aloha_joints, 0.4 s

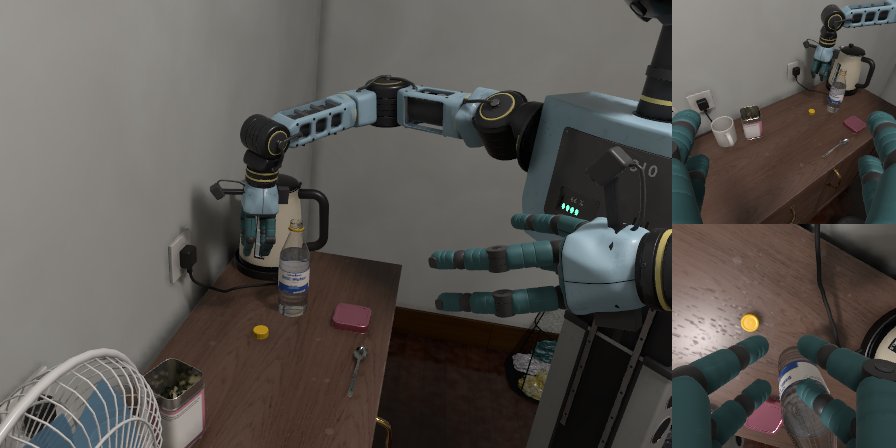R joints 47 86 -54 99 -99 83 -58, 423 -491 181, 3 -8 -100, -34 -94 6, 19, tips 18 -18 130, 19 17 130, -19 17 130, -19 -18 130. L joints 49 45 -23 108 -70 72 -122, 481 89 449, 15 -92 -36, -99 -17 1, 112, tips 19 66 131, 19 -66 131, -19 -66 131, -19 66 131. Torso joints 766. Camera 864 367 679, -54 -73 -42, -82 56 8
[0.860, 0.789, -0.399, 1.889, -1.218, 1.253, -2.136, 1.00, 0.019, 0.066, 0.131, 0.019, -0.066, 0.131, -0.019, -0.066, 0.131, -0.019, 0.066, 0.131, 0.816, 1.499, -0.936, 1.720, -1.720, 1.447, -1.012, 0.17, 0.018, -0.018, 0.130, 0.019, 0.017, 0.130, -0.019, 0.017, 0.130, -0.019, -0.018, 0.130, 0.766]

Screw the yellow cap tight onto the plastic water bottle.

[0.859, 0.789, -0.399, 1.889, -1.217, 1.253, -2.136, 1.00, 0.019, 0.066, 0.131, 0.019, -0.066, 0.131, -0.019, -0.066, 0.131, -0.019, 0.066, 0.131, 0.729, 1.347, -1.004, 1.654, -1.790, 1.345, -1.036, 0.22, 0.018, -0.020, 0.131, 0.019, 0.020, 0.131, -0.019, 0.020, 0.131, -0.019, -0.020, 0.131, 0.766]
